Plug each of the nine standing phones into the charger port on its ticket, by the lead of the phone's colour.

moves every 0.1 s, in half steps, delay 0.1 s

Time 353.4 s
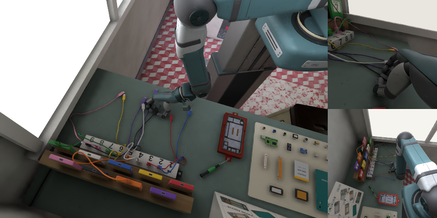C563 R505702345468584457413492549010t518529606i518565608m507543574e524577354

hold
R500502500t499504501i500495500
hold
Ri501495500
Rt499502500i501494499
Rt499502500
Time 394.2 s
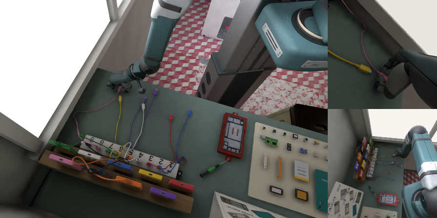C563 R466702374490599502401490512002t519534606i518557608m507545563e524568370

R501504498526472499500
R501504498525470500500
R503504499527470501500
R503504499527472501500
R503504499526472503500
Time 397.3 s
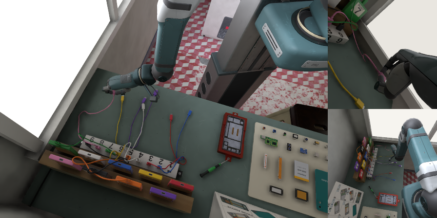C563 R464679355458591503409458494002t518534606i518557608m507545563e524556359

R501478470465514505500
R501478470465514505500
R502478471466512504500
R503478470466512504500
R502478469466510504500
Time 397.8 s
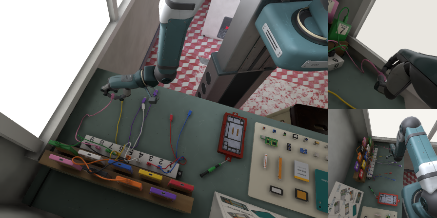C563 R464673346453586479412457519002t518534606i518557608m507545563e524553356

R503478467466510504500
R504478468464510503500
R504478468464510503500
R504478465464510503500
R504478465465508501500
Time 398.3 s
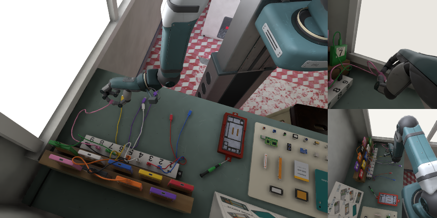C563 R465666336449574457416465541002t518534606i518557608m507545563e525551351

R505478466465508501500
R505478466465508501500
R505478464463506500500
R505478464463506500500i501495497
R505478464463506500500
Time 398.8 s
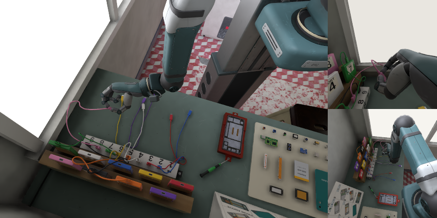C563 R466660327445559440419480554002t518534606i518557608m507545563e526550346

R504480465464506498500
R502484471470504499500
R503488479479502500500
R502494488
R502498497497500501500
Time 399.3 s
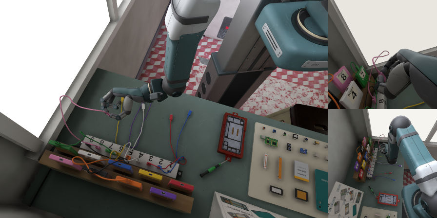C563 R466656320444544430420494560002t518534606i518557608m507545563e526549343

hold
R500500500
hold
hold
hold
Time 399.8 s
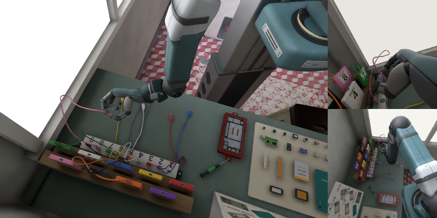C563 R466656320444544430420494560002t518534606i518557608m507545563e526550342

hold
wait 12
B497500500
B486500500
B471500500
R499498506498500499500 B457500500
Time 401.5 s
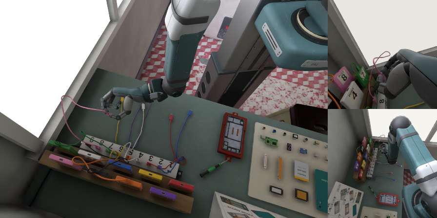C563 R466656323444544430420493560002t518534606i518557608m507545563e525550348

B448500500
B445500500
B448500500
B457500500
B470500500
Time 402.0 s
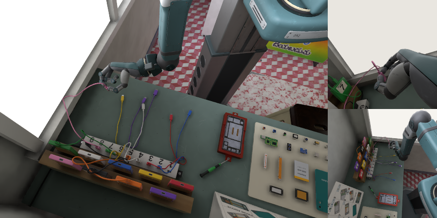C563 R461656353444544430420494560002t518534606i518557608m507545563e521549375

B487500500
hold
hold
hold
R500500504
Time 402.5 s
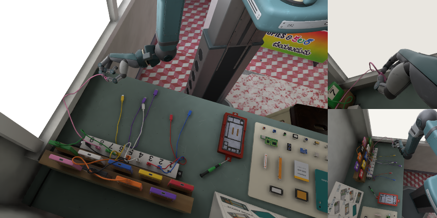C563 R460656355444544430420494560002t518534606i518557608m507545563e520549378

hold
hold
Rt502506497i501495498
hold
hold
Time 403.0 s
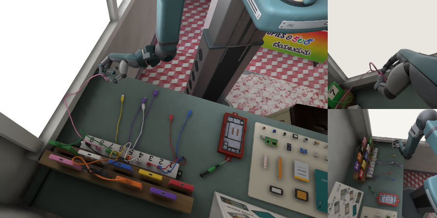C563 R460656356444544430420494560002t519534606i519557608m507545563e520549378

R493492475498496503500i501494497
R485486445494492506500t500507497
R479480424492488507500t500508496i501493496
R477478411491486508500
R474474405491486508500
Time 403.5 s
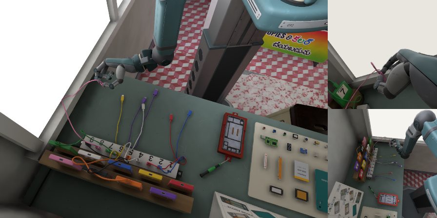C563 R457653344447539425417493555002t519534606i518557608m507545563e522550371

R474474405489486507500t501509496i502492496
R476474406489488507500t501511495i502491495
R476476406489488507500t501512494i502489494
R475476403489488507500t501513493i502487493
R477476406489488507500t501515492i503486492
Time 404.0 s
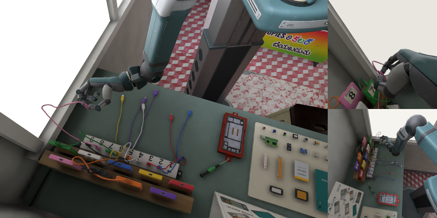C563 R450646318454527415411492546001t520535606i518557608m507545563e526554360

R481478425492490507500t501516491i503485491
R487486446493494505500
R493492473i503485490
Rt501513493i502488493
Rt501508496i501492496m500500499
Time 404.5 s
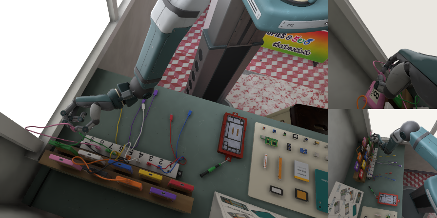C563 R446641302458519411409491541001t520535606i519557609m507545563e527557356

R500500500500500500500
R499500497
R495500485501498498500
R487500470
R481502457499496497500
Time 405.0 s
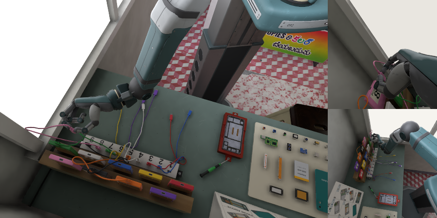C563 R445641300459520411409491540001t520535607i519557609m507545562e528558354

R477504448499494497500
R477506443499494497500i501492495m500500501
R478506446499494497500t501510494i502490494
R484510459t501512493i502489493
R490512473t501513493i502487492
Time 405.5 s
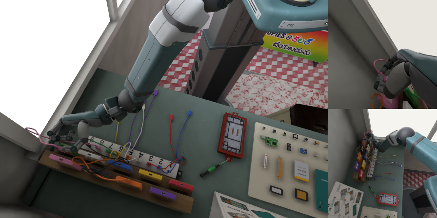C563 R440643286464520409407494535001t520535606i520557609m507545563e530567351

R495508488t501512494i500488493
R498502496500500500500t500508496i500492495m500500499
Ri501493496
R501500503
R501500503502500501500
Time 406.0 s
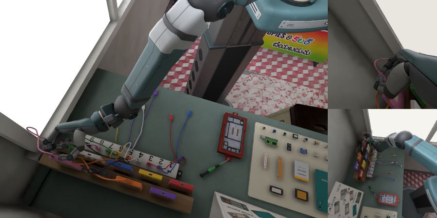C563 R439644283465520408406494535001t519535607i518557609m507545562e530569350

R499502502501500507500
R500504500500500516500
R502506501
R502502501500500504500t499508496i502491495m500500501
hold
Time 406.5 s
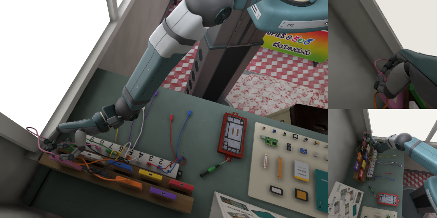C563 R439645284464518409407487534001t519535607i518557609m507545562e530573351

hold
hold
hold
R501500498
R502500497
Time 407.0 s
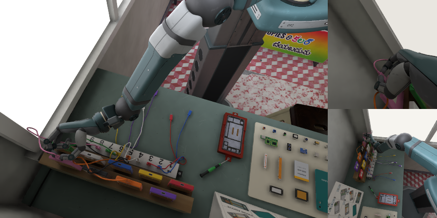C563 R439645284464518409407487534001t518535606i519557609m507545563e530573351

R502500497
R501500498500500500500
hold
hold
R502500501
R503502502
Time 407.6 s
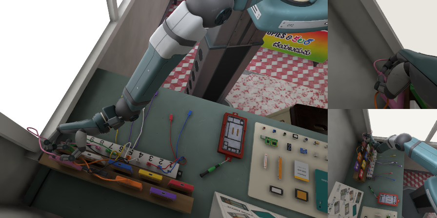C563 R439645283464518408407487534001t518535606i519557609m507545563e530573350

R502504501
hold
R501506498
hold
hold
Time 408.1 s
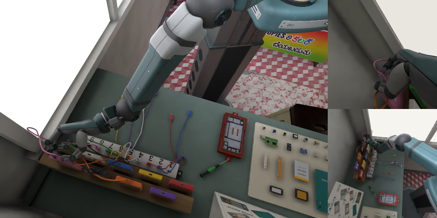C563 R439646283464518408407487534001t518535606i519557609m507545563e530574350

Rt501510495i502489494
Rt501512494i502488493
Rt501511494
Rt500508496i498492495m500500499
hold
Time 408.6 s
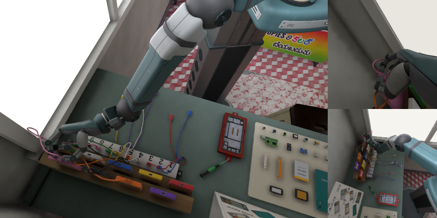C563 R440646283464518408407487534001t518535606i523556609m507545563e530574350

hold
R500502500i500491495
Rt501510495i501489494m500500501
Rt501512494i502488493
Rt502514493i503486492
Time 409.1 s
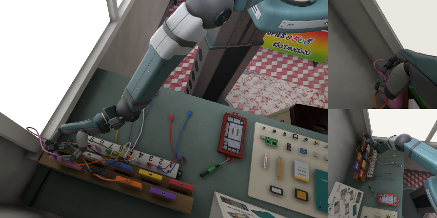C563 R439646283464518408407487534001t518534606i520556609m507545563e530574350

Rt502515492i503485490
Rt501512494i500488492m500500499
hold
Rt502514493i503486491
Rt502516491i503485490
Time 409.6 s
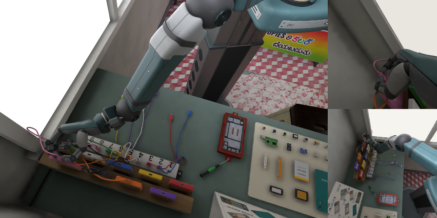C563 R439646283464518408407487534002t517534607i518556609m507545562e530574350

Rt502517490i504484489m500500501
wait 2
R499502502
Rt503520488i505481486
R497500501t503521487i505480485
R497500501
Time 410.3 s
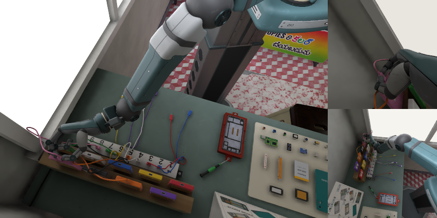C563 R439646284464518408407487534001t518534607i518556609m507545563e530574351

R500502500t502520488i504481487
R500504500t501516491i503484490m500500499
R500508500t501512494i503488493
R500508500t501514492i503486491
R500512500t501516491i503485490
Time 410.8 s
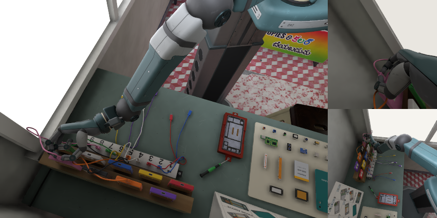C563 R439647284464517408407487534002t519534607i518556609m507545562e530575351

R501512498t501518489i504483488
Rt501520488i504481487
R503510499t501522487i504480485
hold
Rm500500501
Rt501521486
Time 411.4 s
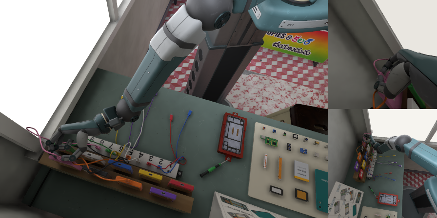C563 R439647284464517408407486534001t519535607i519556609m507545563e530576351

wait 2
R500506500t500516490i503485489m500499502
R500502500t499505496i501497495m500499506
Rt498498500i499505499m500499510
R502500501t498496500i499506499m500499509
R502500501t498495501i499506500
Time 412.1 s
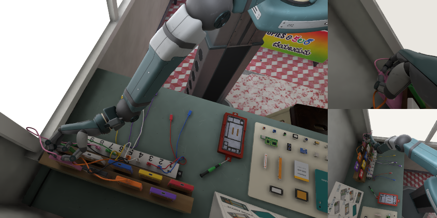C563 R439647284464518408407487534004t518533606i518561608m507543572e530575351

hold
R501498503t500499500i500501500
R508494526500502500500
R518490554503506499500i500499500
R528492580509508496500
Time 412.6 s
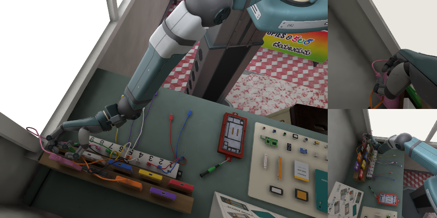C563 R441646289462519409408487536008t517531606i518563608m507543574e529570352

R534496593516510493500
R537500597521510491500
R540504596526508492500t500499500i500502500
R545516590530506492500
R550530586533504491500
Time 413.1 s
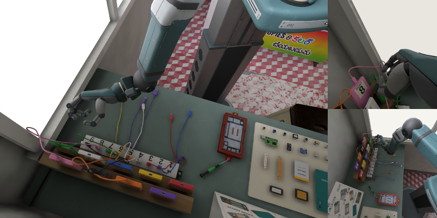C563 R451648315457539418410485540009t517530606i518564608m507543574e526551360

R552540574535500490500
R553546565537498491500
R554552559537494491500
R555554552537492491500
R553554549535490490500
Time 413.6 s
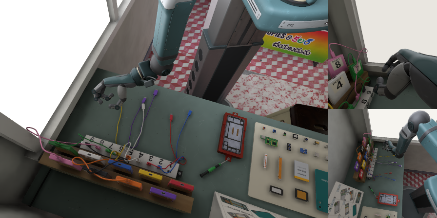C563 R466662333464567435407480532009t517530606i518565608m507543574e524547365

R554556547536490489500
R555558545536488489500
R553558544534486489500
R553560544534486489500
R552560541532484488500
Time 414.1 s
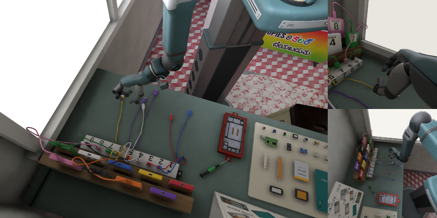C563 R481678347477587457403482514009t517530606i518565608m507543574e523551369

R552560541533482487500
R552560541530482487500
R542548535525486489500
R531534527518488492500
R515518513
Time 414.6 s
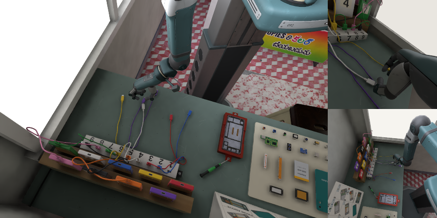C563 R494693357491597479401490496009t517530606i518565608m507543574e521557371

hold
R500500500
hold
R499502497t500501500
R497510485498498499500t501500500i500499500
R495520472498496499500t501500500
R496528470498496499500t500499500
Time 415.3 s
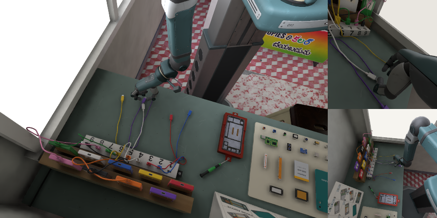C563 R493695355492597478401491495009t518530606i518565608m507543574e521559370

R496532475498496499500
R496524486
R500516496
R500510500
R500508500
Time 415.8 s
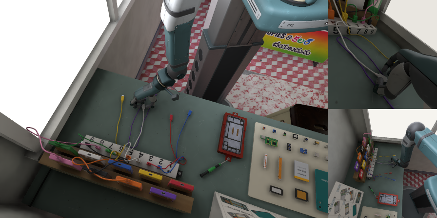C563 R493701351493597477401491493009t518529606i518564608m507543574e522565368

hold
hold
Rt500505500i500495500
hold
Ri500495500
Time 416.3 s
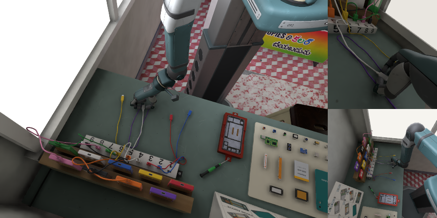C563 R493702351493597477401491493005t518532607i518561608m507543574e522566368

Ri501495500
Rt500502500i501495500
Rt500498499i500499499
Rt500501499i500497499m500500498
Rt500502499m500500497
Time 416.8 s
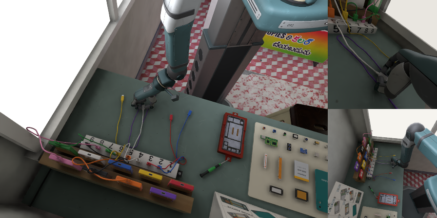C563 R493702351493597477401491493003t518533606i518557608m507543574e522566368

Rm500500497
Rm500500497
hold
R503498499t500503499i501496498m500501498
R508488498500498500500t500505498i501494497m500500498
R515480495502496501500t501506497i502493496m500500497
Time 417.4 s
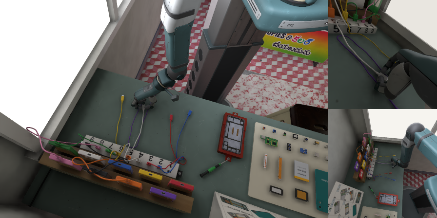C563 R493701351493597477401491493002t518534606i518557609m507544569e522565367

R529484489503492502500m500500497
R542492483504486500500t501507497i501493496m500500497
R550500480506484501500m500500497
R548508481508482502500
R533514487508484502500
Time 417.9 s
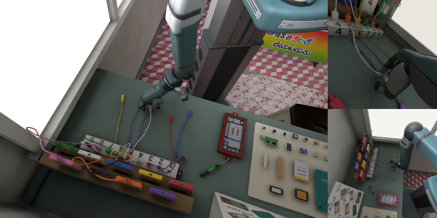C563 R503699348494598481402490482001t518534606i518557609m507544565e524563362

R518518492506488501500m500501499
R509514496
R504506498501498498500
hold
hold
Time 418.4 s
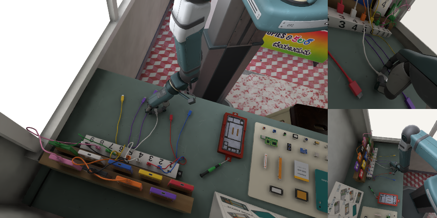C563 R506702346495599484404491474001t518534606i518557609m507545563e525565360

hold
hold
hold
R500506500t500508496i502491495
R500510500502498501500t501512494i503488493
R500508500507490504500
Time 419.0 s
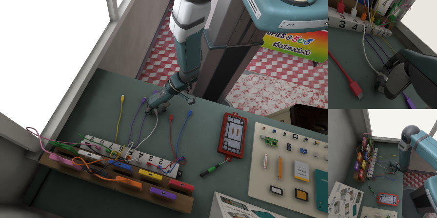C563 R506702346495599485404491474001t518534606i518557609m507545563e525566360

R501506498517480507500
R501506498521474507500
R500506500523472508500
R500506500522472510500
R500504500521472512500
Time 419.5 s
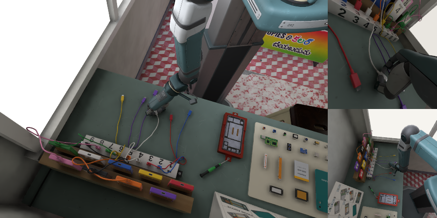C563 R506702346489599500413490452001t519534606i518557608m507545563e525565359

R500506500520472514500
R502506501520472514500
R502506501520474514500
R503506499519474515500
R502506501518474517500
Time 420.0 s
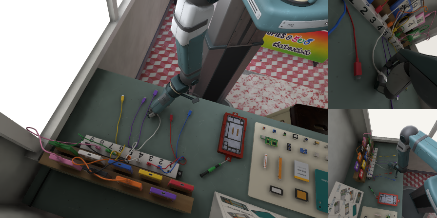C563 R506702347473595514431490429001t519534606i518557608m507545563e526566357

R502506501517474519500
R502508501519474520500
R500508500518474522500
R500508500517476523500
R500508500515478522500
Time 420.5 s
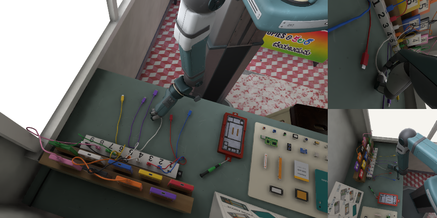C563 R505701347454587519448491415001t519534606i518557608m507545563e527569356

R500508500516478525500
R500508500514480524500
R499508502509488517500
hold
hold
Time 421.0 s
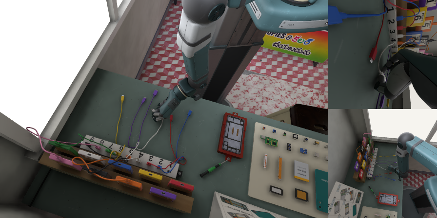C563 R505701347439576520461492408001t518535606i518557608m507545563e528574355

R491482495498500499500
R483456490495504497500
R475444488484512496500
R475450491476518493500
R474458492473522491500
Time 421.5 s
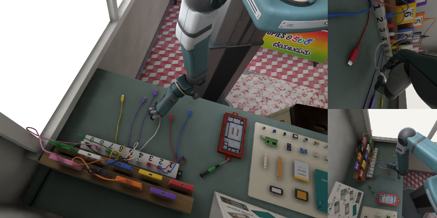C563 R501691344443580516453484413001t518534606i518557609m507545563e527564355

R474464492470522492500
R476470493470522492500
R476472493470522492500
R475472495470522492500
R475472495470520492500
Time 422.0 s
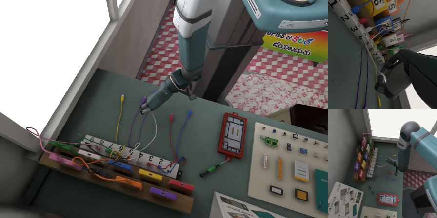C563 R494683342452588504435467432001t518534606i518557609m507545563e526557358

R475472495470520492500
R474472492470520492500
R473474491470518492500
R473474491470518492500
R473472491469518494500
